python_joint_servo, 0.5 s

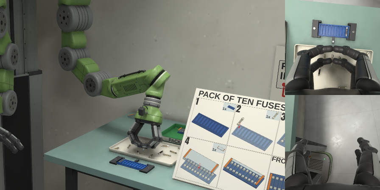R joints 58 -37 32 126 90 -140 95, 321 -320 57, 53 20 -82, 15 -98 -13, 126, tips 18 -74 147, 18 74 147, -18 74 147, -18 -74 147. L joints -2 -1 51 61 70 -130 69, 551 90 36, 9 -38 -92, -97 -24 0, 0, tips 18 8 130, 18 -6 130, -18 -9 130, -18 8 131. Torso joints 656. Base. Camera 1387 -953 590, -61 75 -26, 77 64 4
right.servo_j([1.017, -0.643, 0.560, 2.197, 1.578, -2.452, 1.663])
right.gripper.move(0.126)
right.move_thumb(0.018, -0.074, 0.147)
right.move_index(0.018, 0.074, 0.147)
right.move_middle(-0.018, 0.074, 0.147)
right.move_ring(-0.018, -0.074, 0.147)
left.servo_j([-0.028, -0.014, 0.882, 1.067, 1.217, -2.267, 1.209])
left.gripper.move(0.000)
left.move_thumb(0.018, 0.008, 0.130)
left.move_index(0.018, -0.006, 0.130)
left.move_middle(-0.018, -0.009, 0.130)
left.move_ring(-0.018, 0.008, 0.131)
torso.move(0.656)
base.move(0.000, 0.000, 0.000)

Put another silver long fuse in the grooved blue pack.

right.servo_j([1.018, -0.642, 0.559, 2.198, 1.578, -2.451, 1.662])
left.servo_j([-0.068, -0.017, 0.899, 1.063, 1.235, -2.246, 1.232])
left.move_thumb(0.018, 0.007, 0.130)
left.move_index(0.018, -0.005, 0.129)
left.move_middle(-0.018, -0.006, 0.129)
left.move_ring(-0.018, 0.005, 0.129)
